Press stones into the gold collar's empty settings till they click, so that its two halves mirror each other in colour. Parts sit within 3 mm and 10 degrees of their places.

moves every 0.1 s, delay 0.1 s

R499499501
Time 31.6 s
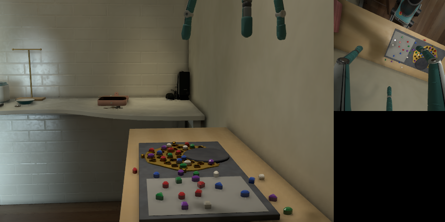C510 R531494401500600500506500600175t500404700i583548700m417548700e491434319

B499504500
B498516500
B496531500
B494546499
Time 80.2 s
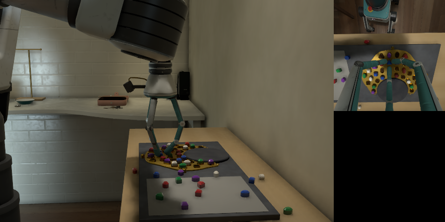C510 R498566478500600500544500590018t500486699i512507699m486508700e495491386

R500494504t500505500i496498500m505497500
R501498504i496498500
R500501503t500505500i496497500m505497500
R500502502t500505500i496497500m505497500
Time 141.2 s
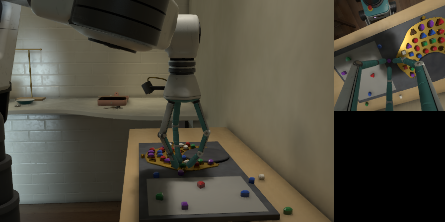C510 R511565447500600500573500569023t500482699i516509699m485509700e489487358

hold
hold
R500506502t500501500i498499500m502499500
R500511502t500503499i496497498m505497498
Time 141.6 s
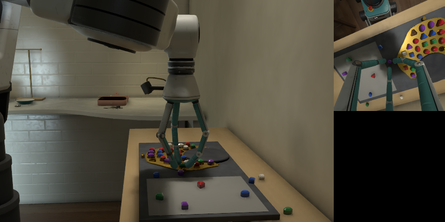C510 R510565447500600499573500569023t500482699i516509699m485509700e489487358

R499513502t500501500i499499500m502499500
R499510501t500503499i497498499m503498499
R499506501t500500501i500501501m500500501
R499503500t500503501i497499501m503498501
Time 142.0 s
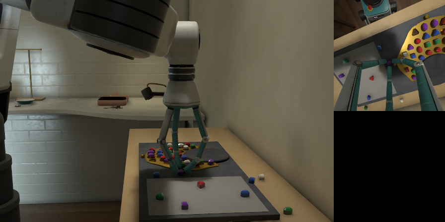C510 R510568447500600499573501569017t500484699i513507699m488507699e489489359

Rt500503501i498499501m503498501
R499500501t500505500i496498500m504497500
Rt500502500i500499500m501499500
Rt500504498i495497498m505497497
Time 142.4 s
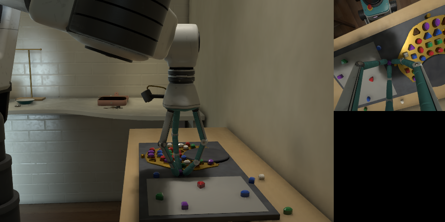C510 R510569447500600499573500569012t500487700i511507700m491505700e488489359

hold
Rm505497498
R499497500t500503499
R499494500
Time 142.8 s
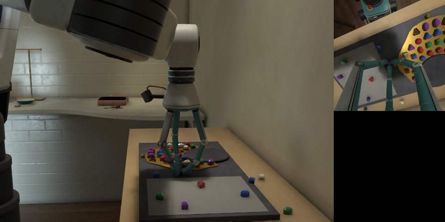C510 R510569447500600499573500569011t500488699i510506699m491505699e488489359

R500489501
R500484501
R501482506
R503482514
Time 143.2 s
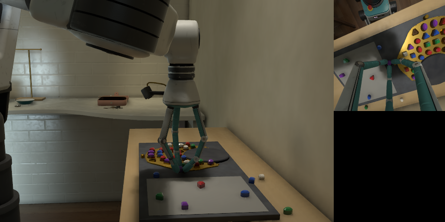C510 R511566447500600499573500569011t500488699i510506699m491505699e489487359

R507484527
R513486541500501500500e515492537
R516490552e516493548
R517493557
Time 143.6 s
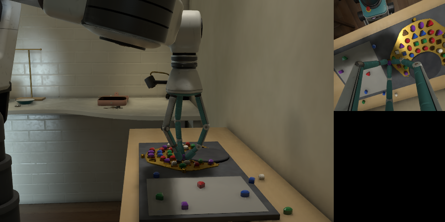C510 R514561456500600500573500568011t500488699i510506699m491505699e493485370

R517495558
R517497558
R517500558
R518503558
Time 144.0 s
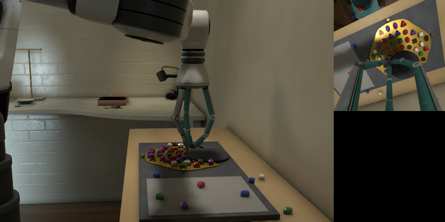C510 R520560476499600499573501568011t500488699i510506699m491505699e497484390

R517505556
R516506554
R513508545e494499550
R510510534
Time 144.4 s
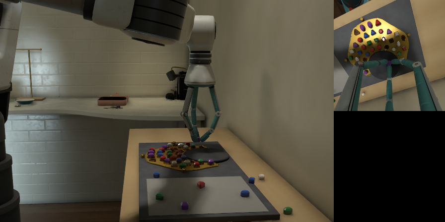C510 R526562494499600499573501568011t500488699i510506699m491505699e495485410

R506510521
hold
hold
hold
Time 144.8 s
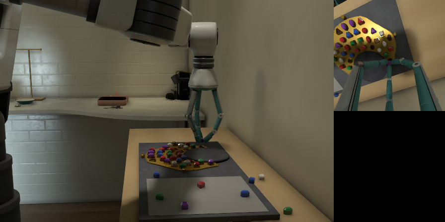C510 R528565501500600499573501568011t500488699i510506699m491505699e494485416

hold
hold
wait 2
R499500499
hold
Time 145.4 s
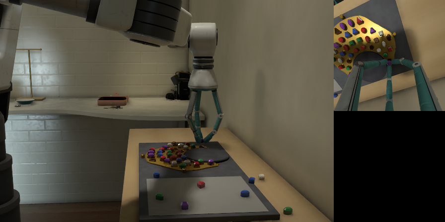C510 R528565501500600500573500568011t500488699i510506699m491505699e494485416

hold
Ri495497498m505498498
hold
hold
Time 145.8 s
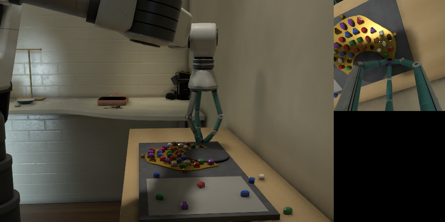C510 R528565501500600500573500568011t500488699i510506699m491505699e494485416

R499502501t500505499i493495497m507497498
R499506502i492495497m508496498
R499508502m508496497
R499508501t500504499i494496498m506497498
